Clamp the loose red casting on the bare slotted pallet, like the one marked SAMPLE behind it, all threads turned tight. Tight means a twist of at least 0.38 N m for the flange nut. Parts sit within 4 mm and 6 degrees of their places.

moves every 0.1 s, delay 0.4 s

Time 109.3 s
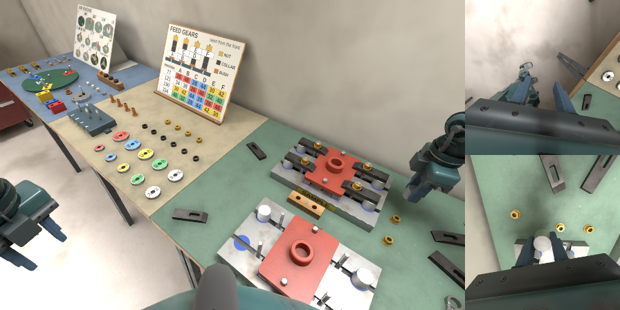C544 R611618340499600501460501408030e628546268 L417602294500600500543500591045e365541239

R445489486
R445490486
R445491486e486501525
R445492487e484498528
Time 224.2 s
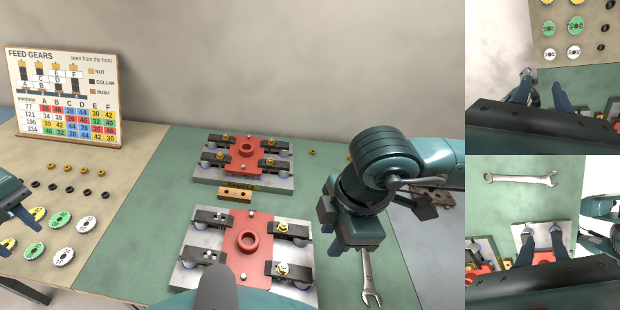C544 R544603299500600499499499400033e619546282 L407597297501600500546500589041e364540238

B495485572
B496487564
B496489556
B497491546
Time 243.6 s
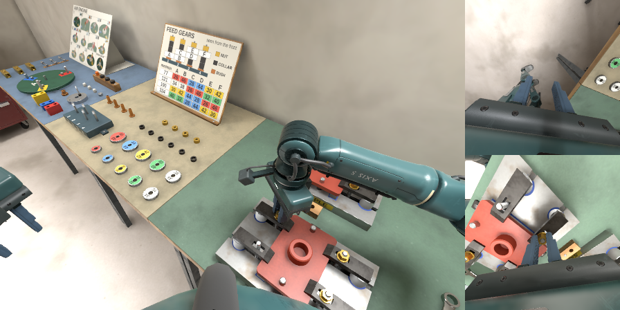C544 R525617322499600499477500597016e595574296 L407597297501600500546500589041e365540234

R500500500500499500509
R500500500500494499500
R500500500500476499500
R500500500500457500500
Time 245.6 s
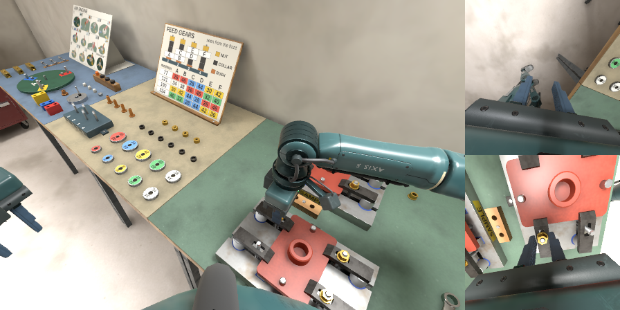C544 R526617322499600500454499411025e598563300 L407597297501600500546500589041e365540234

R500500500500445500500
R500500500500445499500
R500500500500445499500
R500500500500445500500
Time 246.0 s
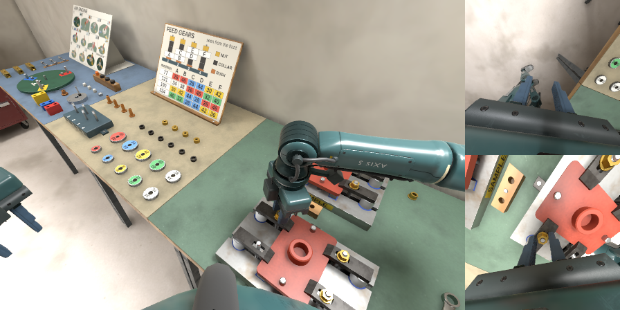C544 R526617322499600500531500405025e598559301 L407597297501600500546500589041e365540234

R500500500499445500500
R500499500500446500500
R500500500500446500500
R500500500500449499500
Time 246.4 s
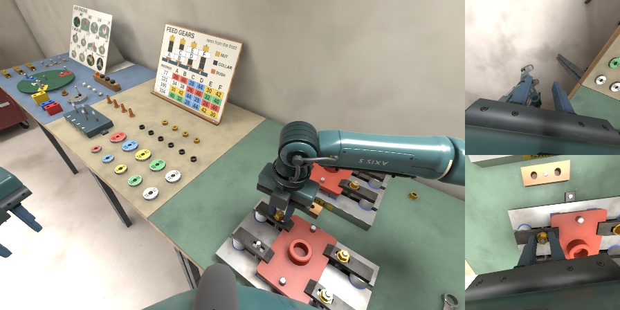C544 R526617322500600500585501448025e598556302 L407597297501600500546500589041e365540234

R500500501500467499500
R500500500500487500500
hold
hold
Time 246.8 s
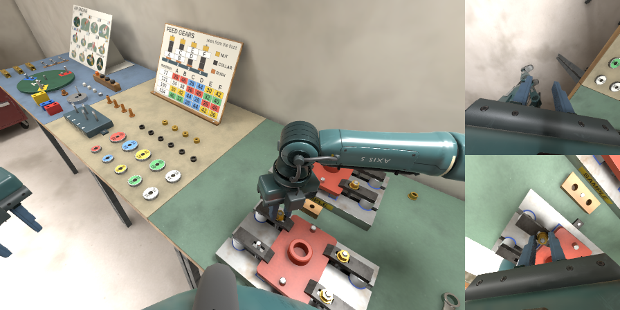C544 R526617322499600500594501534025e599554302 L407597297501600500546500589041e365540234

R500500500500514500482
R500500500500529500500
R500500500500543500500
R500500500500552500500e499503500
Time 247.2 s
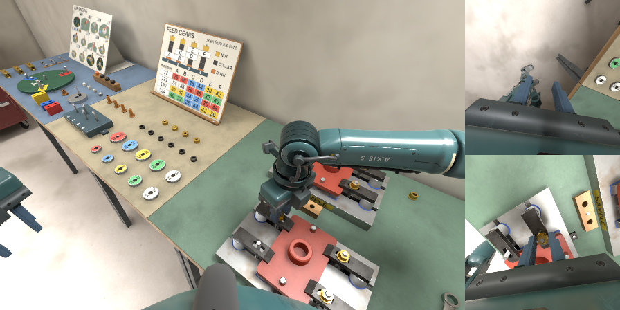C544 R526617322499600500580501560025e598553302 L407597297501600500546500589041e365540234

R500500500500556500500
R500500500500557500500
R500500500500557501500
R500500500500557501500
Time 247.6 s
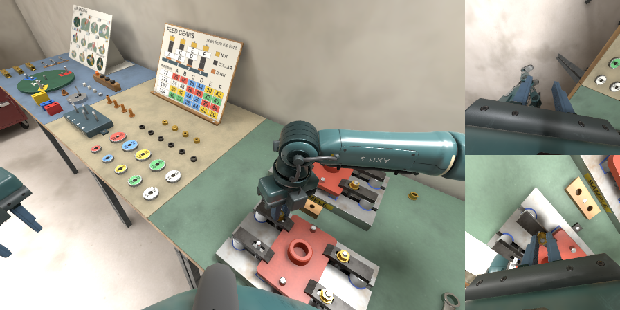C544 R526617322499600500596501527016e598554302 L407597297501600500546500589041e365540234

R499500500500557500500
R499500500500557500500
R500500500501557500500
R500500500501557501500
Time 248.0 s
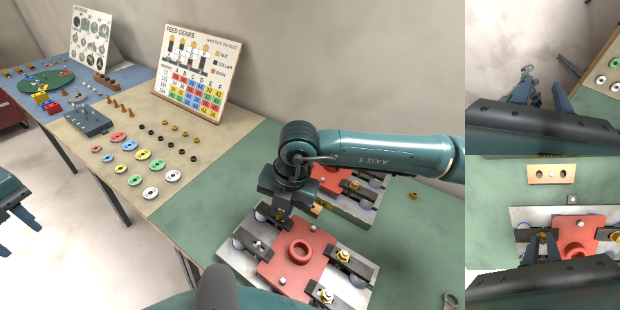C544 R526616322499600500585500448016e598556302 L407596297501600500546500589041e365540234

R500500500500557501500e500505498
R500501500500557500500
R500501500500557500500
R500501500500557500500
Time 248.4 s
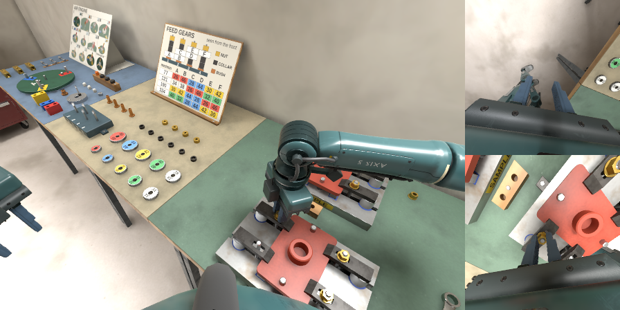C544 R526617322500600500519500402016e598560301 L407596297501600500546500589041e365540234

R500501500500557500500
R500501500501557500500
R500501500501557500500
R500501500500557500500
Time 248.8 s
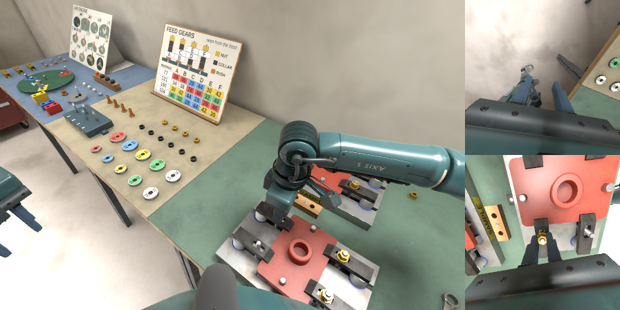C544 R526617322499600500440499420016e598563300 L407597297501600500546500589041e365540234

R500501500500557500500e498507498
R500501500500557500500
R500501500500557500500
R500501500500557500500
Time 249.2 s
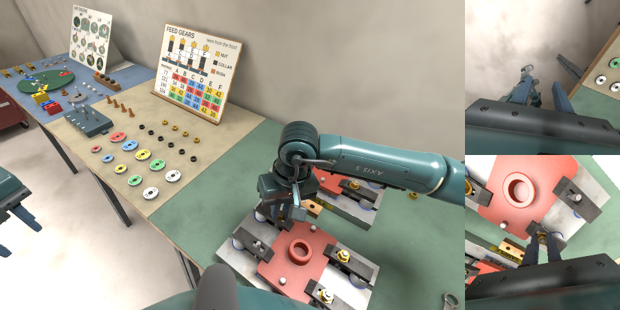C544 R526617322499600500400499490016e598567299 L407597297501600500546500589041e365540234

R500501500500557500500
R501501500500554500500
R501501500500534500500
R501501500500513499500
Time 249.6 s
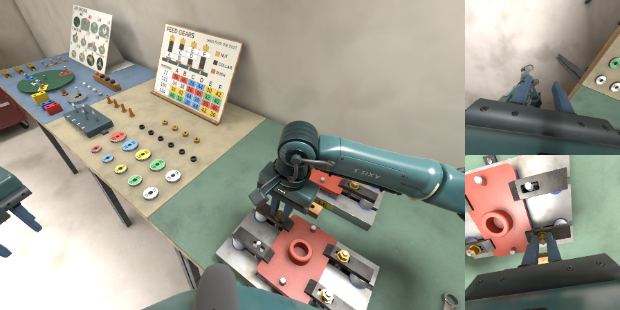C544 R525617322499600500426499567016e597570297 L407597297501600500546500589041e365540234

hold
hold
R500501500500499500510
R500500500500494500509
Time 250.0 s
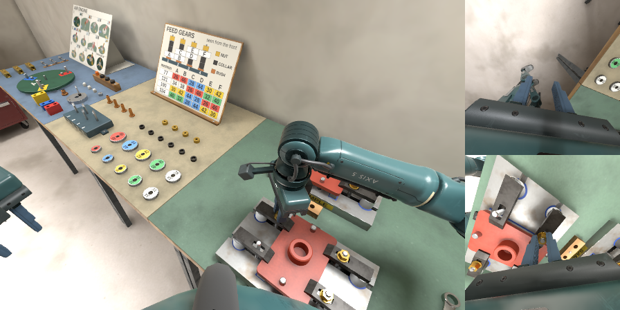C544 R526617322499600500487500599016e596574296 L407597297501600500546500589041e365540234

R500500500500476500500
R500499500500457500500
R500500500500447500500
R500500500500445500500
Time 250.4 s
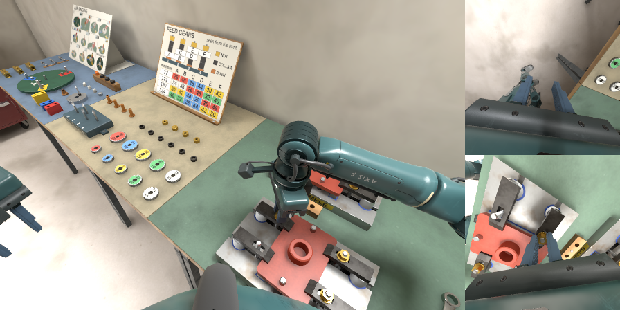C544 R526617322499600500489500599022e596574296 L407597297501600500546500589041e365540234

R500500500500445500500
R500499501500445500500
R500500500500445500500
R500500500500446500500
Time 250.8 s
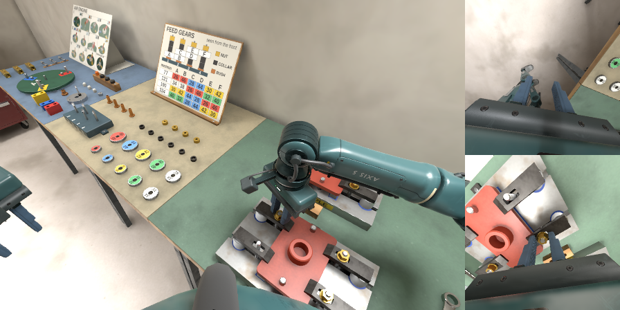C544 R526617322499600500440500580025e596572297 L407597297501600500546500589041e365540234

R500500500500445500500
R500500500500445500500e501488504
R500500500500445500500
R500500500500445500500
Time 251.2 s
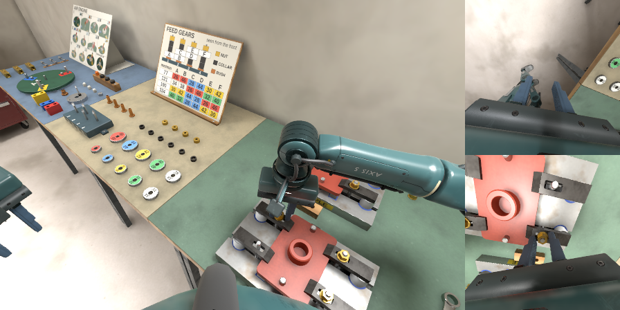C544 R526617322499600500401499513025e597568298 L407597297501600500546500589041e365540234

R500500500500445500500
R500500500500445500500
R500500500500445500500
R500500500500445500500
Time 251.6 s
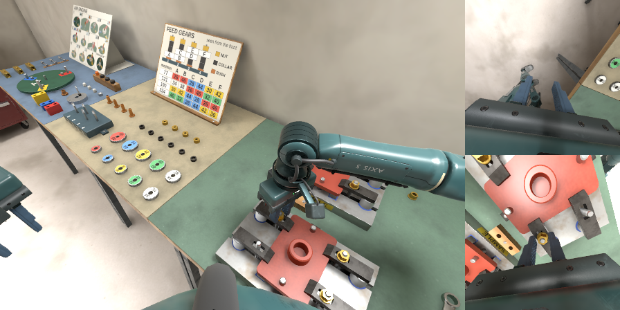C544 R526617322499600500422499438025e598563300 L407597297501600500546500589041e365540234

R500499500500445500500
R500500500500445500500
R500500500500445500500
R500500500500445499500
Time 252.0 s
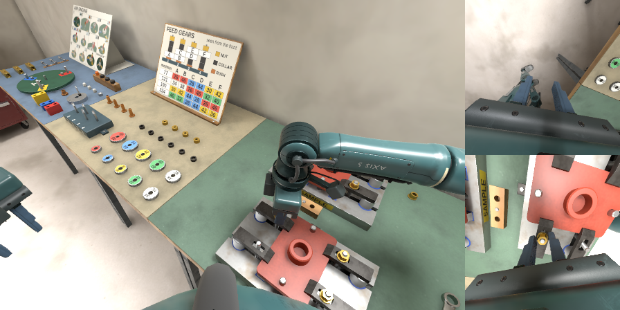C544 R526617322499600500491500400025e598560300 L407597297501600500546500589041e365540234

R500500500500445499500
R499500500500445500500
R500500500500445500500
R500499501500445499500
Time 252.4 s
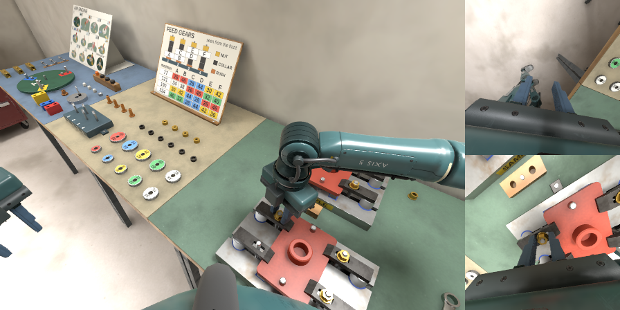C544 R526617322499600500565501424025e599558301 L407597297501600500546500589041e365540234

R500500500500445499500
R500500500499449500500
R500500500499467500500
R500500500500487500500
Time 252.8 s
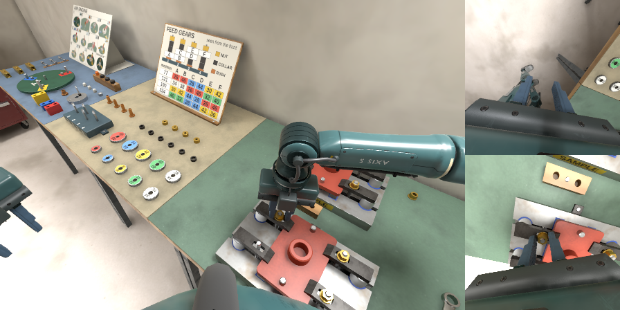C544 R526617322499600500600501494025e599555302 L407597297501600500546500589041e365540234

hold
hold
R500500500500514500482
R500500500500529500500
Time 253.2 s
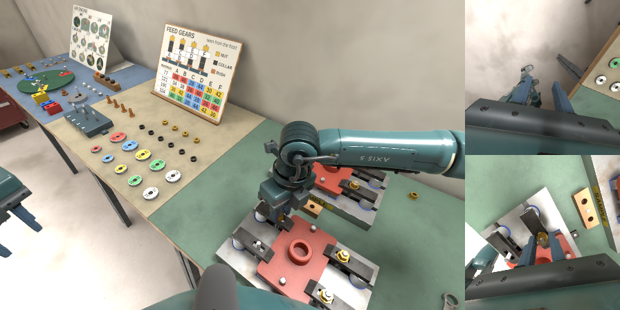C544 R526617322499600500582501558025e598553303 L407597297501600500546500589041e365540234

R500500500500543500500e500501500
R500500500500552500500
R500500500500556500500
R500500500500556500500
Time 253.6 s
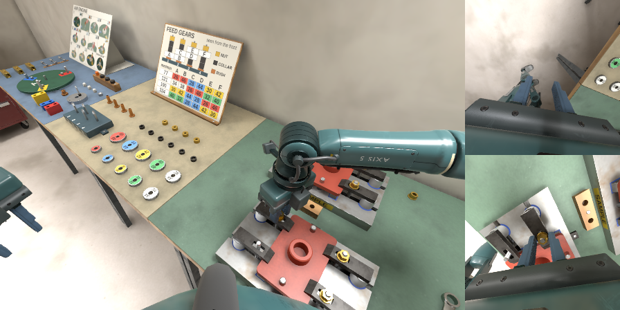C544 R526617322499600500584501554023e598553302 L407597297501600500546500589041e365540234

R500500500500557500500
R500500500501557500500
R500500500501557500500
R500500500500557501500
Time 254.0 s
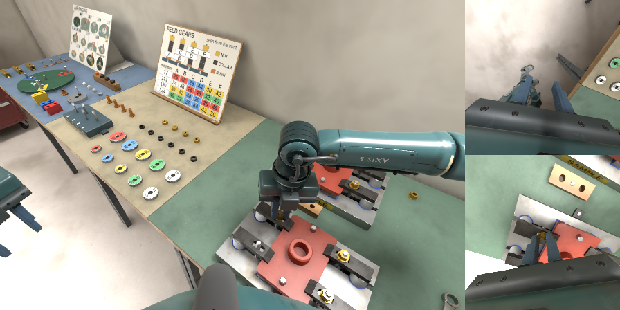C544 R526617322499600500599500486016e598555302 L407596297501600500546500589041e365540234

R500500501500557501500
R500500500500557500500
R500500500501557500500
R500500500501557500500e500504498
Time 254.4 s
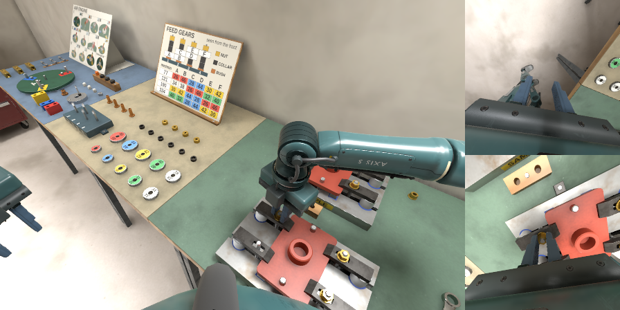C544 R526617322500600500557500417016e598558301 L407596297501600500546500589041e365540234

R500500500500557500500
R500500501500557500500
R500500500500557500500
R500500500501557500500
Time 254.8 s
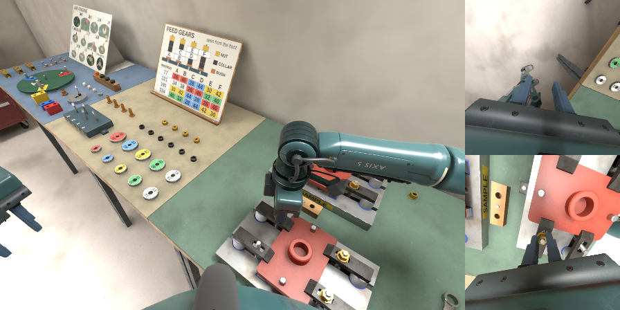C544 R526617322499600500477500403016e598561300 L407596297501600500546500589041e365540233

R500500500501557500500
R500500500500557500500
R500500501500556500500
R500501500500556500500
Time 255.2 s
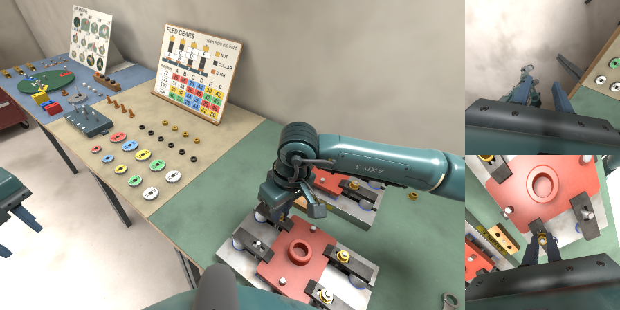C544 R526617322499600499413499452016e598565299 L407597297501600500546500589041e365540234

R500501500500557500500e498507498
R500501500500557500500
R500501500500557499500
R500501500500553499500
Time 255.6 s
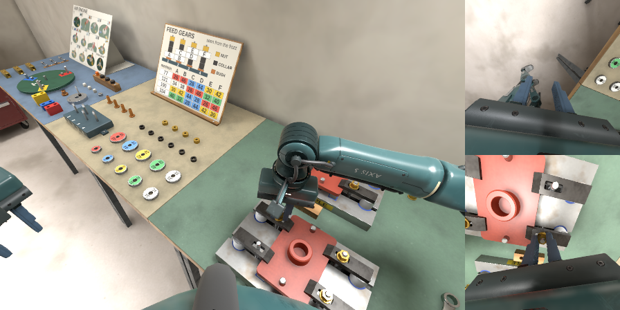C544 R525617322499600500405499531016e597569298 L407597297501600500546500589041e365540234

R501501500500534500500
R501501500500513500500
hold
hold
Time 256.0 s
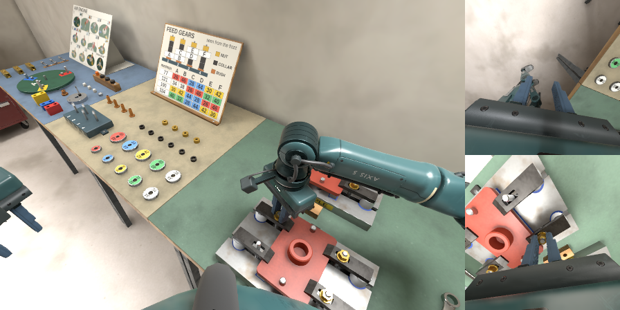C544 R525617322499600500459500591016e596572297 L407597297501600500546500589041e365540234

R500501500500491500500
R500501500500484500510
R500501500500488500509
R500501500500495499500
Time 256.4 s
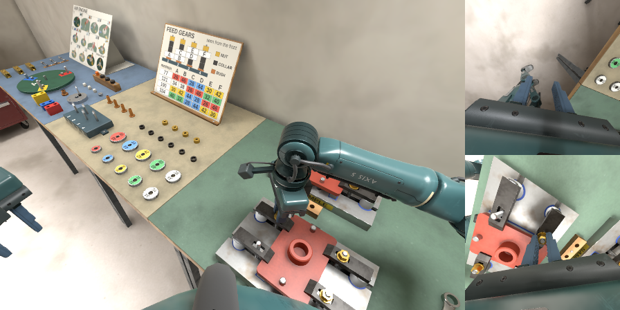C544 R525617322499600500489500599016e596574296 L407597297501600500546500589041e365540234

hold
R500499500500496500500
R500499500500478500500
R500500500500458500500
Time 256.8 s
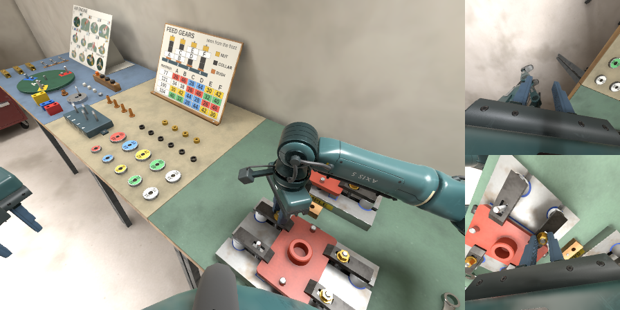C544 R526617322499600500474500597025e596573296 L407597297501600500546500589041e365540234

R500500500500447500500
R500500500500445500500
R500500500500445500500
R500500500500445500500
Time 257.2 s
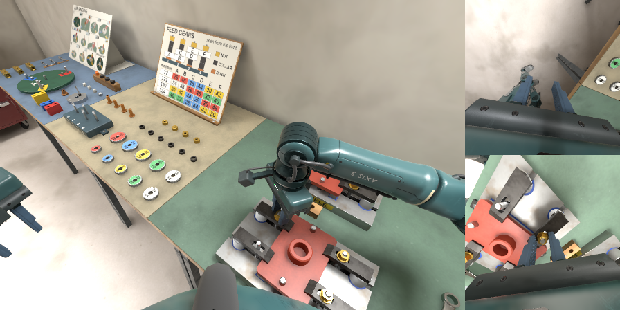C544 R526617322500600500461500592025e596573297 L407597297501600500546500589041e365540234

R500500500499444500500
R500499500500445500500
R500500500500445500500
R500500500500445500500
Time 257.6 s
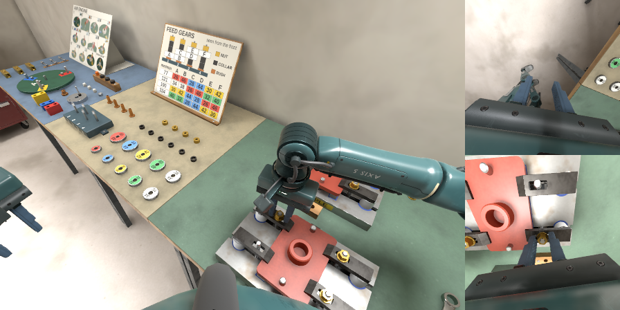C544 R526617322500600500407499538025e597569298 L407597297501600500546500589041e365540234

R500500500500445500500
R500500500500445500500
R500500500500445500500
R500500500500445499500
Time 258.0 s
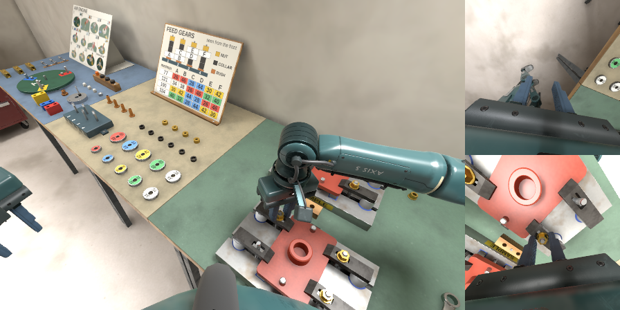C544 R526617322499600500409499459025e598565299 L407597297501600500546500589041e365540234

R500500500500445500500
R500500500499445500500
R500500500500444500500
R499500500500445500500
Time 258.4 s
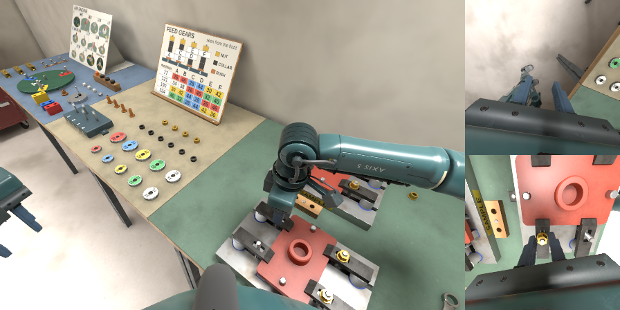C544 R526617322499600500466500406025e598562300 L407597297501600500546500589041e365540234

R500499500500445499500e500490503
R500500500500445499500
R500500500500445500500
R500500500500445500500
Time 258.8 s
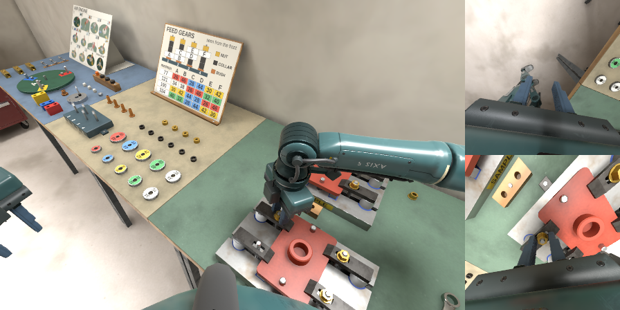C544 R526617322499600500545500411025e598559301 L407597297501600500546500589041e365540234

R500500500500445500500
R500500500500445500500
R500500500500444499500
R500500500500448499500
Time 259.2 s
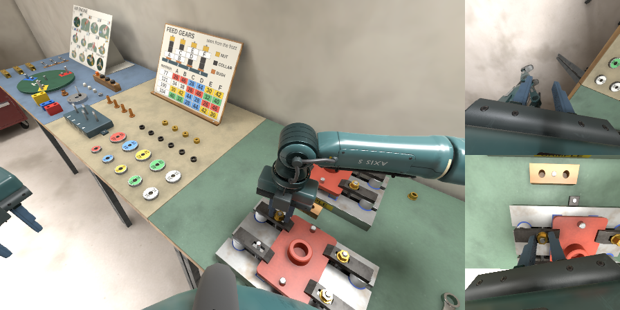C544 R526618322499600500595501470025e598556302 L407597297501600500546500589041e365540234

R500500500499467500500
hold
hold
hold
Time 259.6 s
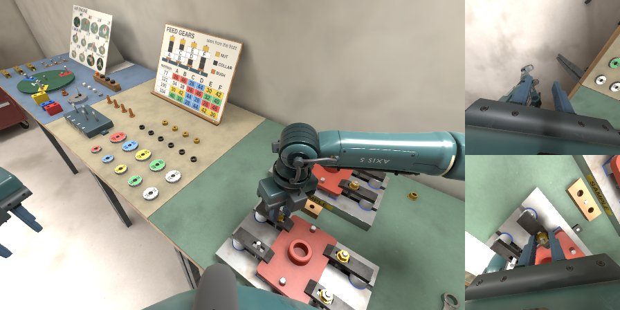C544 R526618322499600500588501548025e598553302 L407597297501600500546500589041e365540234

R500500500501500500482
hold
R500500500
hold
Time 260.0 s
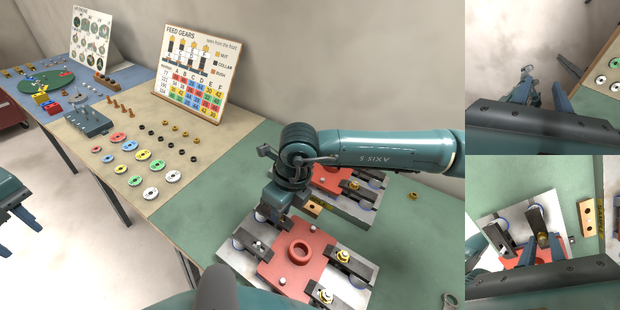C544 R526618322499600499570501571025e598552303 L407597297501600500546500589041e365540234

hold
hold
R500498500500501500500
R500495500
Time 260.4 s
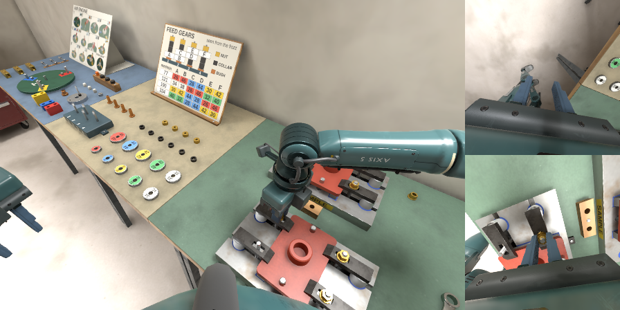C544 R526618322499600500570501572016e598552303 L407597297501600500546500589041e365540234

R500494500500514500500
R500494500500536500500
R500494500500551500500
R500494500500555500500e500501500
R500494500500556500500
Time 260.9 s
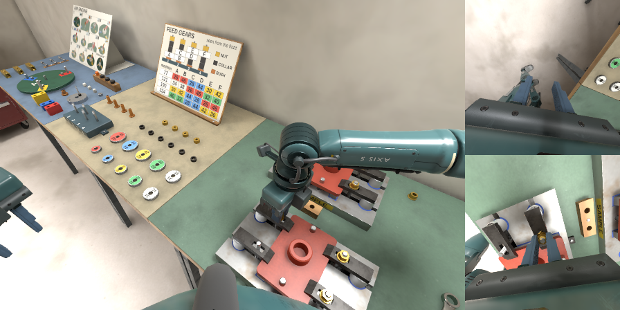C544 R526617322499600500570501571016e598552302 L407597297501600500546500589041e365540233

R500494500500557500500
R500494500500557500500
R500494500500557500500
R500494500500557500500
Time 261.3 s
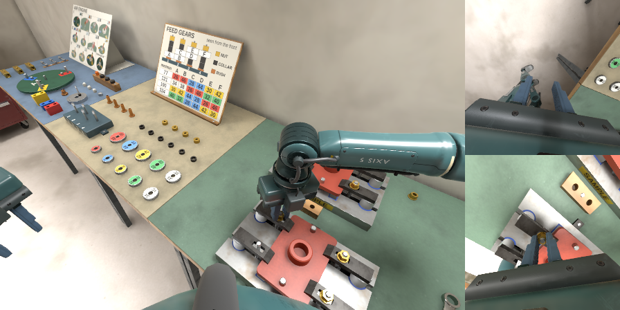C544 R526617321499600500599501515016e598554302 L407597297501600500546500589041e365540233

R500494500501557500500
R500494500501557500500e501501499
R500494500500557501500
R500494500500556500500
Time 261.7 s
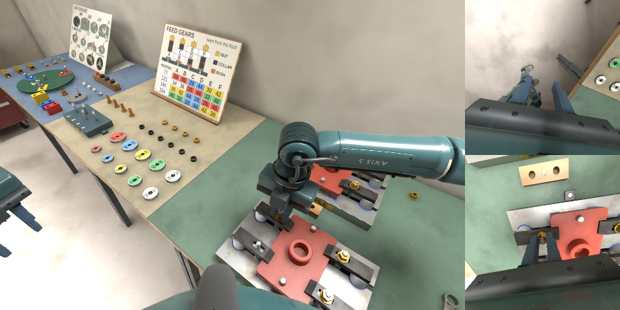C544 R526617321499600500578500437016e598557301 L407597297501600500546500589041e365540233

R500494500501556500500
R500494500501557500500
R500494500501557500500
R500499499500500500500
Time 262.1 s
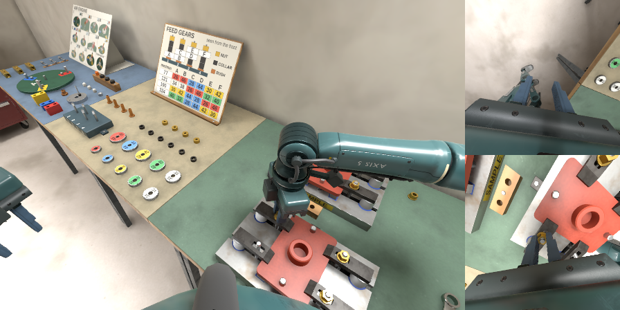C544 R525617322499600499506499400016e598559301 L407597297501600500546500589041e365540233

R500500499
hold
hold
hold
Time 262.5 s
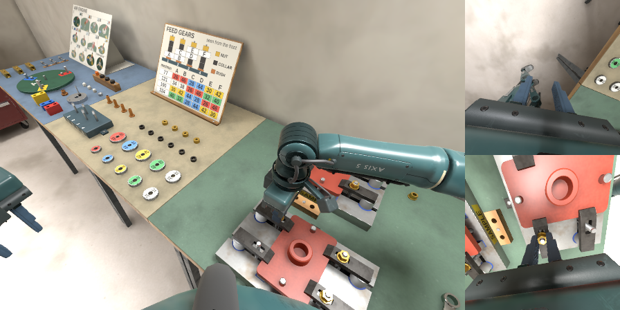C544 R525617322499600500432499426017e598563300 L407597297501600500546500589041e365540233

R500500499500500500500
R500500499500507500500
R501500499500513500500
R501501499500511500500
hold
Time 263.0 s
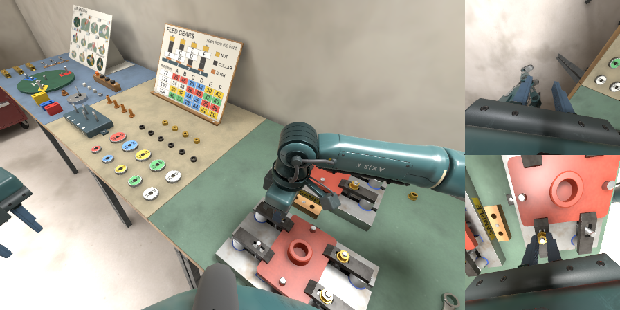C544 R525617322499600500447500415016e598562300 L407597297501600500546500589041e365540233

hold
R500501499499502500514
hold
R500500500500502500500
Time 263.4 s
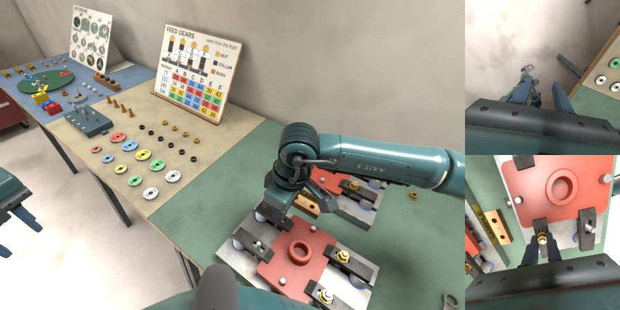C544 R526617322499600500440500420016e598562300 L407597297501600500546500589041e365540233

hold
R501497500
R503488500500498500500
R507478502500496500500
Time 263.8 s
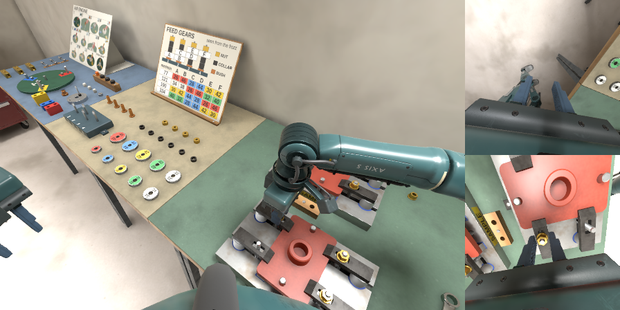C544 R526618322499600499438499422030e598563300 L407597297501600500546500589041e365540234

R523478507500493500503
R541482511500490500500
R552489513500488500500
R554495514500488500500
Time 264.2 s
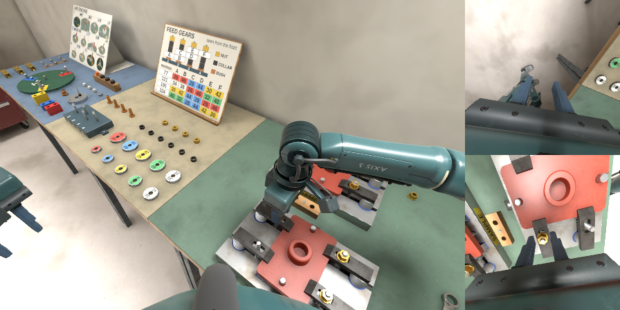C544 R526615322499600500438499422030e599562300 L407597297501600500546500589041e365540234

R553499515500488499500
R553501515500487499500
R554503515500487500500
R554504515500487500500
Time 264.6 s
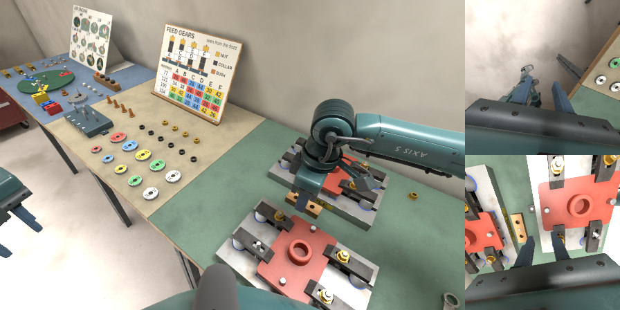C544 R541608326499600500449500414033e609556293 L407597297501600500546500589041e365540234

R554505514500487499500
R553505514500488499500
R553506514500488500500
R554507514500487500500
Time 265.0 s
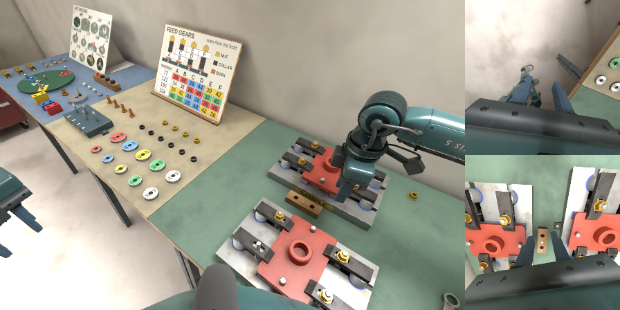C544 R563608333499600500465500406033e620552282 L407597297501600500546500589041e365540234

R553508514500487499500
R553510514500487499500
R552513514500488500500
R551516514500488500500e497501506
